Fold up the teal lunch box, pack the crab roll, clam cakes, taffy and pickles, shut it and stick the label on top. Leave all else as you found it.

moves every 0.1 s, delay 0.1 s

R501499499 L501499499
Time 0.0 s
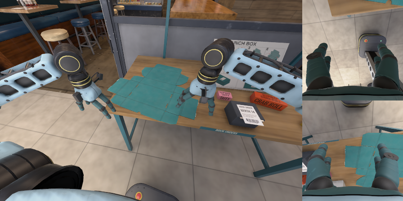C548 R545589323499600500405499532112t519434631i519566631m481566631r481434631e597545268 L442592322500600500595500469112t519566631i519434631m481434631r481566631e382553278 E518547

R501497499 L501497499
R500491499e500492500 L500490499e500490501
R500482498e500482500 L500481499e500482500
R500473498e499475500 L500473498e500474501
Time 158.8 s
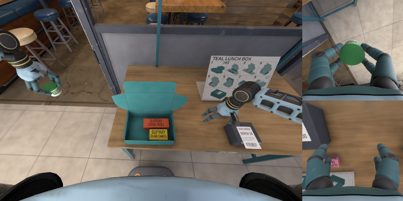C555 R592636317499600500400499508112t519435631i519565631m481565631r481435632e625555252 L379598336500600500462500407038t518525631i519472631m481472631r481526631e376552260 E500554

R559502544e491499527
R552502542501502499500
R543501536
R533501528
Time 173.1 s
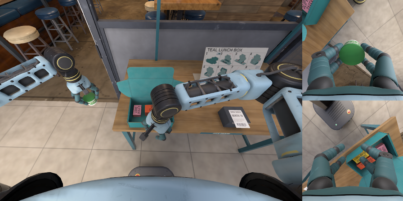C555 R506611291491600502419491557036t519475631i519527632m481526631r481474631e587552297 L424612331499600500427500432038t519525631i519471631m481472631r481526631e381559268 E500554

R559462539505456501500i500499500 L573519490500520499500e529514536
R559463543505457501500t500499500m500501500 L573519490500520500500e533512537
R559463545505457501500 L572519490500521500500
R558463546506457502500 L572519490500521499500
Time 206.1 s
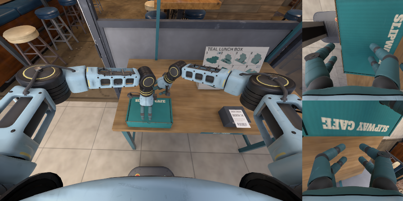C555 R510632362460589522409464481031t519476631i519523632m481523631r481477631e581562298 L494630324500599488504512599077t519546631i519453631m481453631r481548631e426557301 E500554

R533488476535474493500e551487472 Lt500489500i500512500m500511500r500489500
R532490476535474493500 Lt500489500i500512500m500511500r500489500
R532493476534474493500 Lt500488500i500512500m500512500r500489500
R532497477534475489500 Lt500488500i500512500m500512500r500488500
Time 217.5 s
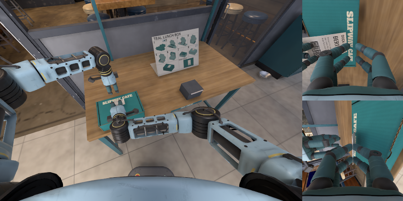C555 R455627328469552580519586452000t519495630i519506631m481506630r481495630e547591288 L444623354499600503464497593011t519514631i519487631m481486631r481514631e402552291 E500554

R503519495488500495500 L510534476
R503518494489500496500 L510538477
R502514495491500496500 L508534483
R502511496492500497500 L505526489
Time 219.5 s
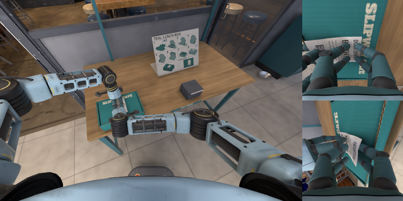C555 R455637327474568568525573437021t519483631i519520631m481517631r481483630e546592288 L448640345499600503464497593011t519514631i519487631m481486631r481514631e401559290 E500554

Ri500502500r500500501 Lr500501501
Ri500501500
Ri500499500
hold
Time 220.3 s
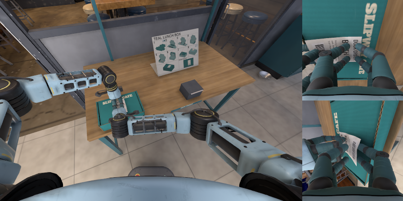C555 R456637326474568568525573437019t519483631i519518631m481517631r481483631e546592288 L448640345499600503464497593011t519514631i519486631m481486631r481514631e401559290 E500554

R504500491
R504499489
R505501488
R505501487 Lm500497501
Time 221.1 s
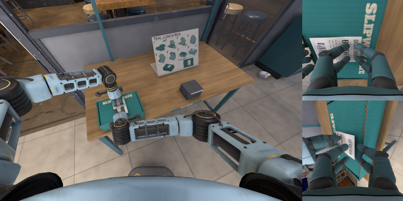C555 R458638320474568568525573436019t519483631i519518631m481517631r481483631e548594287 L448640345499600503464497593012t519514631i519485631m481486631r481514631e401559290 E500554

Lr500503500
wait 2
R500500500
hold
Lr500500501
Li500499502
hold
Li500499501r500499500
R502499499
R506496491 Lm500498500
R513491482e511499503 L500503498r500498499
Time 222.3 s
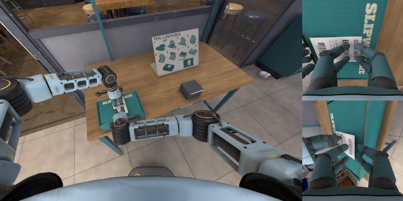C555 R458638320474568568525573436019t519483631i519518631m481517631r481483631e548594287 L448640345499600503464497593013t519515632i519486632m481485632r481516632e401559290 E500554

R521486474 L502503494e499499499
R527483471 L504503489m500499500e498497499
R528483473 L506503485t500499500r500499500
R526485476 L507503482
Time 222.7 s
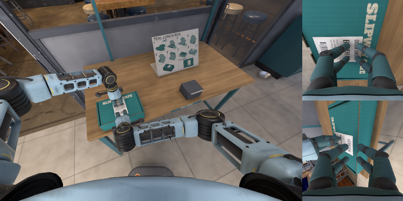C555 R463634313474568568525573437019t519483631i519518631m481517631r481483631e553594287 L449640344499600503464497593014t519517632i519487631m481485631r481514631e401558290 E500554

R517490485 L507503482t500497500i500497501m500499501
R509495492 L506503482t500498499i500496501
L506503482t500498499i500495501
L506503482
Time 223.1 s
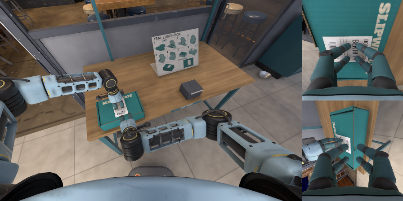C555 R470630307474568568525573437019t519483631i519518631m481517631r481483631e558594288 L450640339499600503464496593011t519515631i519488631m481486631r481514631e399558289 E500554

L506503483i500495501
L507503483
L507503482
L506502483
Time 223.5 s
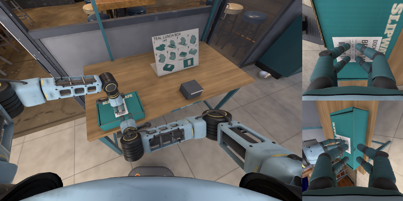C555 R470630307474568568525573436019t519483631i519518631m481517631r481483631e558594288 L453641334499600503464497593011t519514631i519487631m481487631r481514631e397558287 E500554

L504502487t500501500m500497501
hold
hold
L501502498i500496502m500497501
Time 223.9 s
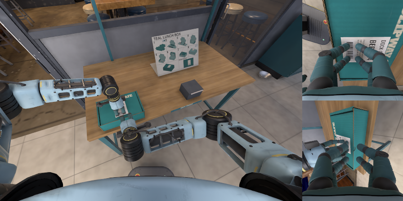C555 R470630307474568568525573436019t519483631i519518631m481517631r481483631e558594288 L454641330499600503464497593012t519514631i519486631m481487631r481514631e396558287 E500554

hold
Lm500496501
hold
R503499500t500493500i500506500m500507500r500493499 L500499499t500506500i500488501m500490501r500507500
R512494504t500484500i500515500m500516500r500484499 L499486503t500518500i500474500m500475500r500522500
R524488509r500485500 L494469506t500517500i500471499m500473499
R537481514 L482454507t500512500i500485499m500486499r500513500
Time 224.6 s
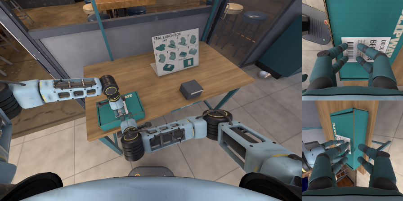C555 R471629307474568568525573436031t519476631i519523631m481523631r481477631e560594288 L454640330499600503464497593028t519521631i519477632m481477632r481521631e396557286 E500554

R546477517t500497500i500505500 L467448504i500499499m500499499e477477480
R547476517 L453450499i500505500
R543478516 L443454495i500505500m500504500
R534483513 L443461493
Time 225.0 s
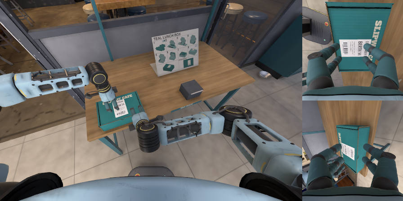C555 R485623313473568568525573436049t519467631i519533631m481533631r481467631e574589289 L444624331499600503464497593053t519533631i519464631m481465631r481533631e389551280 E500554

R526487510 L447466493
R516492505 L458474495
L470481496
L483489497
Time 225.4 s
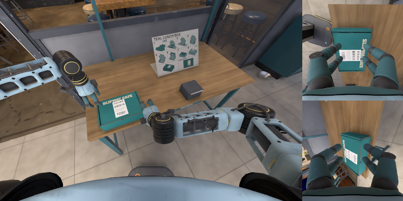C555 R494618317474568568525573436050t519467631i519533631m481533631r481467631e585584288 L426612330500600503464497593050t519533631i519466631m481467631r481533631e380549267 E500554

R501500500 L492494498
hold
hold
hold
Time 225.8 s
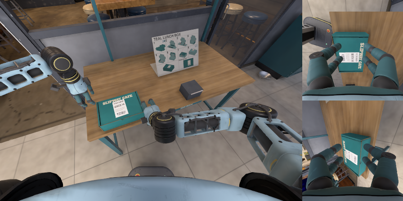C555 R495618317474568568525573436050t519467631i519533631m481533631r481467631e585584288 L421610329499600503464497593050t519533631i519466631m481467631r481533631e379548265 E500554

hold
hold
R501499498
hold
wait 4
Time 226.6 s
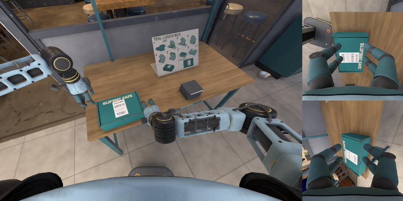C555 R495618317474568568525573436050t519467631i519533631m481533631r481467631e585584288 L421610329499600503464497593050t519533631i519466631m481467631r481533631e379548265 E500554

hold
hold
hold
hold
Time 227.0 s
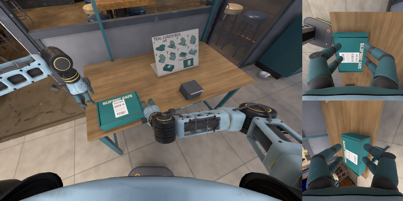C555 R495618317474568568525573436050t519467631i519533631m481533631r481467631e585584288 L421610329499600503464497593050t519533631i519466631m481467631r481533631e379548265 E500554

done
